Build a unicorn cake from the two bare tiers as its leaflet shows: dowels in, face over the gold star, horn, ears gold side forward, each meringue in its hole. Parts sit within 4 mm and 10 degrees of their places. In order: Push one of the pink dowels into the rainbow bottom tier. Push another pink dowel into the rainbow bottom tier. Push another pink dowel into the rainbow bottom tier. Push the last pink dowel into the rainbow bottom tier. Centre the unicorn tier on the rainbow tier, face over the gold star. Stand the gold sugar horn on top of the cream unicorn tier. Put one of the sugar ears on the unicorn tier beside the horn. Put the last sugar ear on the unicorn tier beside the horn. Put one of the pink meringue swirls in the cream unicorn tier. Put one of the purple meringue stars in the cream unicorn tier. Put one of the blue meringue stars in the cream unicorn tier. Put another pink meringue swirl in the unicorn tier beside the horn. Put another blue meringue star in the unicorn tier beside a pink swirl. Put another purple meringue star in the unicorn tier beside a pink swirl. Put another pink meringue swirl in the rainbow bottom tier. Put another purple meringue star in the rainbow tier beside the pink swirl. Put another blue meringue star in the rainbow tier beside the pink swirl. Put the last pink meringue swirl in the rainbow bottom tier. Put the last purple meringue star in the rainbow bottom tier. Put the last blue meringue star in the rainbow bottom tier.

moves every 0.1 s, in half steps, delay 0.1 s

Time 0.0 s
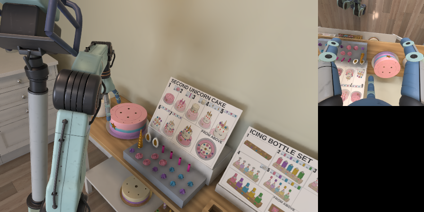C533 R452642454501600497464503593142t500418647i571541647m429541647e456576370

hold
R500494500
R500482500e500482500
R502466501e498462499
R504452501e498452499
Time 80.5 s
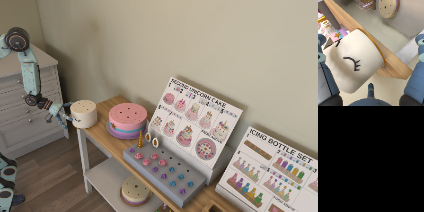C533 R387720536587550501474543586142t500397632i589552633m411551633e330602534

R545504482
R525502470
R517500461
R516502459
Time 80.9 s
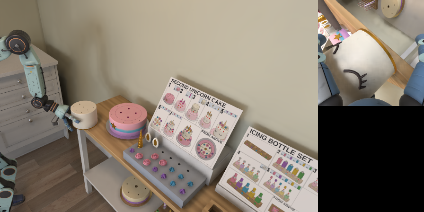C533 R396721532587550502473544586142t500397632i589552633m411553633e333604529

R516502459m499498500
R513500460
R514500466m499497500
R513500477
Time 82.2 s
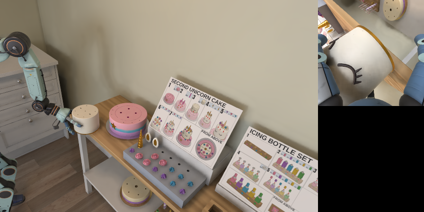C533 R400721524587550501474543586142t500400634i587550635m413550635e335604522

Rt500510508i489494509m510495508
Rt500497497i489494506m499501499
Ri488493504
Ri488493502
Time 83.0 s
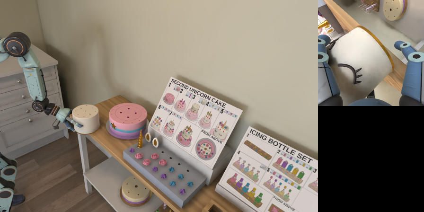C533 R400721524587550501474543586142t500402636i557533647m417548638e335604522

Ri489494500
Ri489494500
Ri489494500
Ri490494500
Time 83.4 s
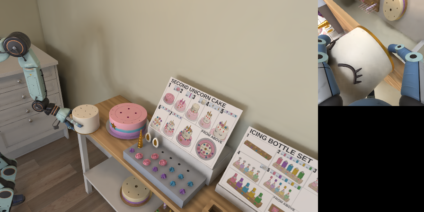C533 R400721524587550501474543586142t500402636i545526646m417548638e335604522

Ri490494500
Ri490494500
Ri490494500
Rt500503502m500499500
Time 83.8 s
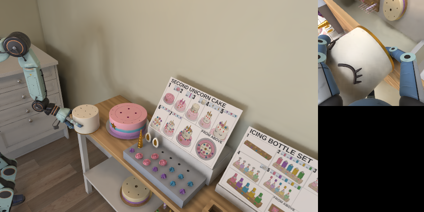C533 R400721524587550501474543586138t500402636i532519647m417548638e335604522

Rt500523511i498499499m505496503
Rt500523510i496498500m504498503
Rt500516507i498499499m500500501
Rt500513506i494497499m503496503
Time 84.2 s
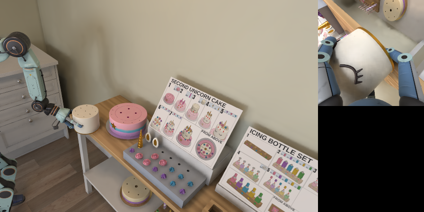C533 R400721524587550501474543587128t500412642i528516647m418550638e335604521

Rt500511504i494498498
Rm505495503
Rt500510504i496499499
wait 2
R507496491i498499499m503497502
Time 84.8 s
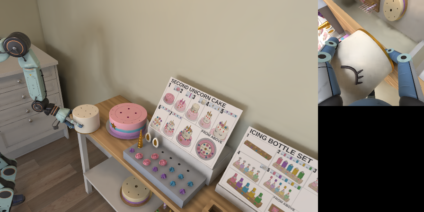C533 R400721524587550501475543587125t500415644i526517646m418549638e335604522

R510492478m502497502
R513490468i499498499
R513490460i498498500m501494503
R512492458t500503501m502494503
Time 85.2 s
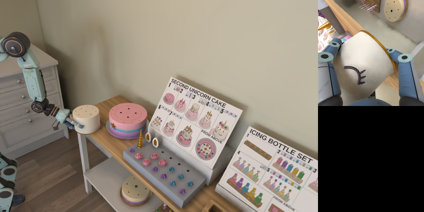C533 R401720521587550501474544586125t500420646i529519647m417553636e336604518

R512496458i496497499m502494503
R512496460
R512496458m502494503
R511496455
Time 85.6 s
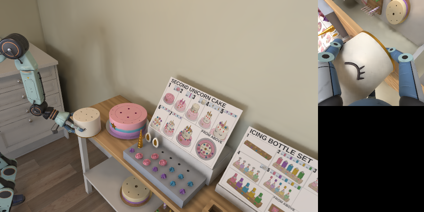C533 R403720512587550502473544586126t500422647i531519648m416554635e337603511

R510496457
R509498463i495497499
R507498467
hold
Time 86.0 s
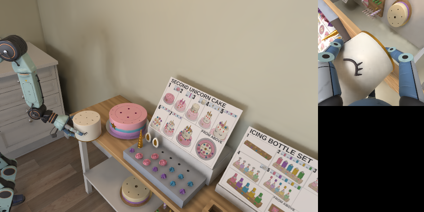C533 R405720504587550502473544586127t500422647i532519648m414554634e337603505

R503496490
R503496497
hold
Rt500501500
R500496500502498494500
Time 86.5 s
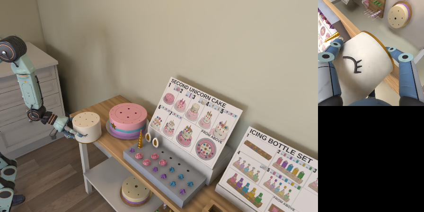C533 R405720502587550502473544586128t500422647i533519648m414553634e337603503

R498498499504494487500
R494500500504492478500m503496503
R491500502503490474500i494496498
R491500502504488472500
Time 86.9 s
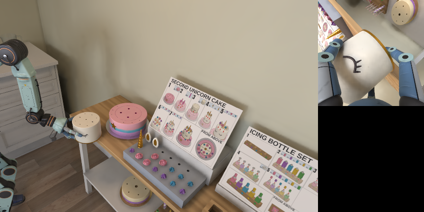C533 R405720502591541506474545585127t500421646i532519648m415551636e339608501

R493500502504486472500
R494502500505484474500m501498501
R496502499505480476500
R502502494506476481500
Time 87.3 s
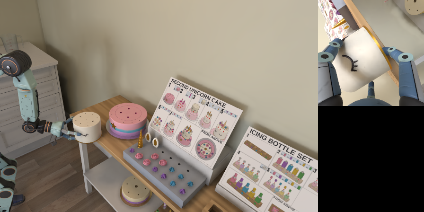C533 R403720502596522516475548584124t500421646i532517647m417548638e343619495

R505500489507472483500
R508500488506472487500
R508502488505472489500
R508500488505470489500
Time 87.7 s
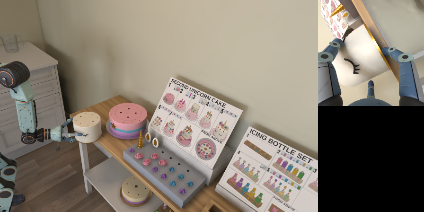C533 R404720501594509534466549580124t500421646i531518647m418547638e343627484

R508500488506470487500
R508500488506470487500
R508502488505472489500i496497499
R508504488508474486500
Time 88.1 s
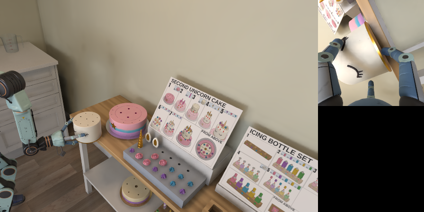C533 R406720499584499554453549574124t500422646i531518647m418547638e342635473

R507506490513478485500t500502501
R509508492515480484500t500501500i495497499
R507508496516484480500
R511506505519490478500
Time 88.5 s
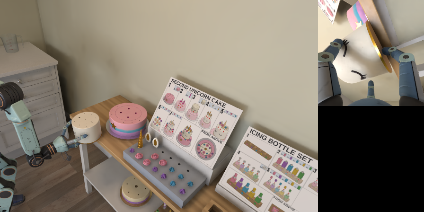C533 R407721497573486567446549569124t500422647i532519647m418547638e340647467

R515502513520494481500
R516490517517498484500
R515480519512500487500
R510472515
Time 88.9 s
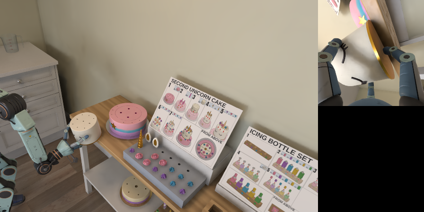C533 R410721498566467568449547572128t500419645i535521648m418547638e339661470

R504468507
R501462502501502496500
R502464501t500501501
R501480498502500499500
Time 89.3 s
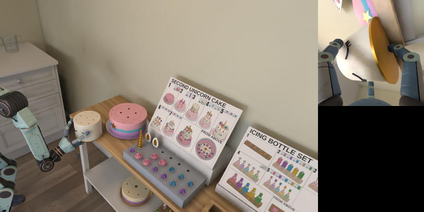C533 R411716500565464567451547573133t500423646i545526648m418547638e340658472

hold
hold
hold
hold
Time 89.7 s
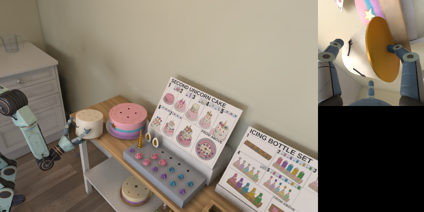C533 R411714500565464567450546574132t500423647i544525648m418547638e341656471

hold
hold
hold
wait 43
R496500499
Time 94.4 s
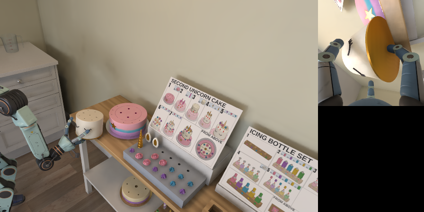C533 R411714500565464567451546574132t500423647i544525648m418547638e341656471

R493504496
R492502491
R491498489
R491496489
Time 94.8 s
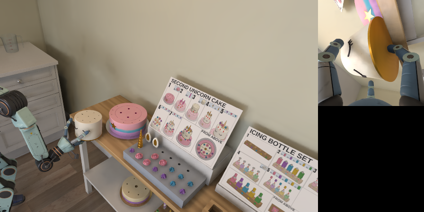C533 R410715499565463567451546574132t500423647i544526648m418547638e340657471

R490496491
hold
hold
hold
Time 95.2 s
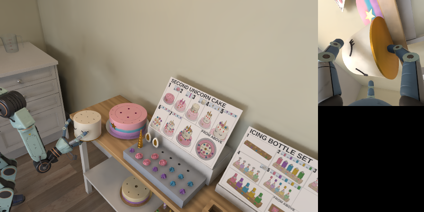C533 R408715497565463567451546574132t500423647i544526648m418547638e340657469

hold
R496500499
R495504496
R491504493
R492500491
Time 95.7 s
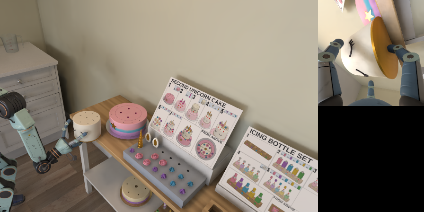C533 R408716497565463567450546574132t500423647i544526648m418547638e339658469

R495502495
R498506499
R501510502
R501512502
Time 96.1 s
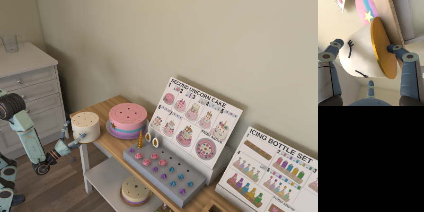C533 R407718496565463567451546574131t500423647i542525648m418547638e339660468

R502512501
R500512500
hold
R499496502
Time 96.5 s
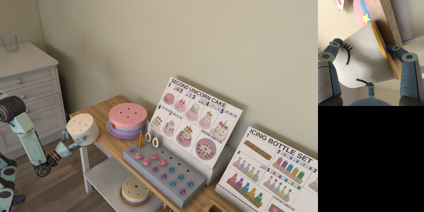C533 R407721496565463567451546574132t500421646i541525648m418547638e338664469

Ri486490498
hold
hold
R503494505
R506494508
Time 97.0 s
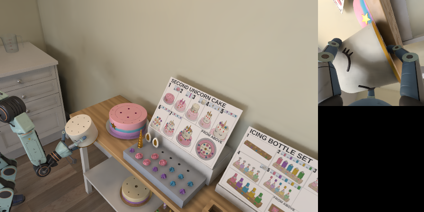C533 R407721496565463566451546574135t500420646i542525648m416549637e338664469

R508492509
R508494509
R504492507
hold
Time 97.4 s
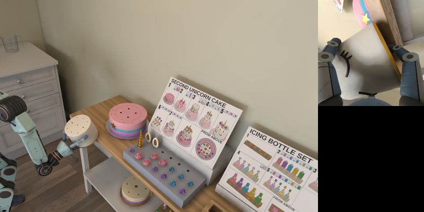C533 R409721497565463566451546574138t500418646i543525648m414552635e339664470

R501494502
hold
hold
R499488502
R499478502
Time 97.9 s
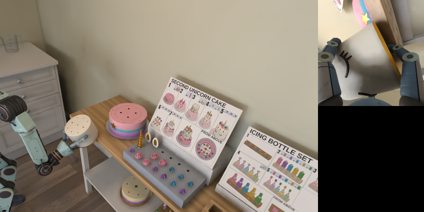C533 R409721498565463567451546574139t500418646i543525648m414552635e339664470

R502472501
R500472500
R501468502
R501472502
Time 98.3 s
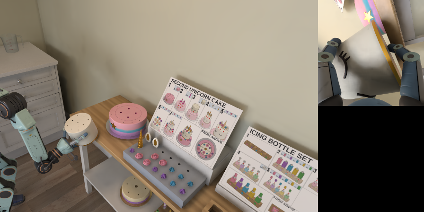C533 R409716498565463567451546574140t500418646i545525648m414552635e340659470

R500482500
R498492499
hold
hold
hold
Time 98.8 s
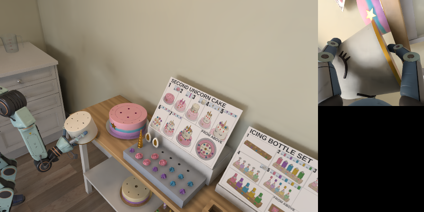C533 R409714498565463567451547574140t500418646i545525648m414552635e340656470

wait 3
R498476501
R498458499
R500438500
R500428500
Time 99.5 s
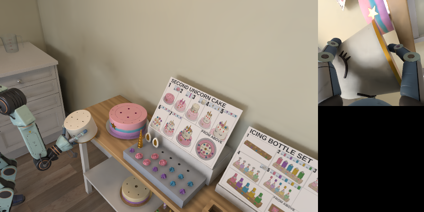C533 R409710498565463567451546574140t500418646i546525648m414552635e341652470

R500418500
R502416501500500500500
R513420506500502500500
R530428511500504500500
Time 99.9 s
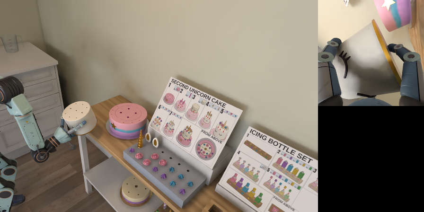C533 R409695498565464566451547574140t500419646i546525648m414552635e341636470

R550446521500506500500
R563466526502510501500
R571482529502512501500
R573490529500512500500
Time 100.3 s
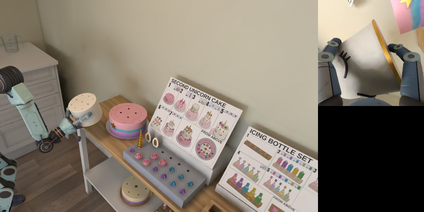C533 R419684501569464563454547576140t500419646i546525648m414552635e342628475

R569494528500512500500
R564496524502514501500
R549504518502512501500i480491498
R532512513
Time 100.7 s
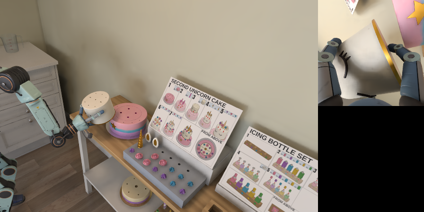C533 R434683507574464557461547579140t500419646i546525648m414552635e344632482

R517518507500504500500
R506518502
R500510500
hold
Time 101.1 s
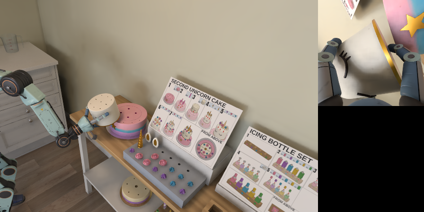C533 R439688508576465555463547580140t500419646i546526648m414552635e345638485

hold
R499492502
hold
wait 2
R500492500502500499500
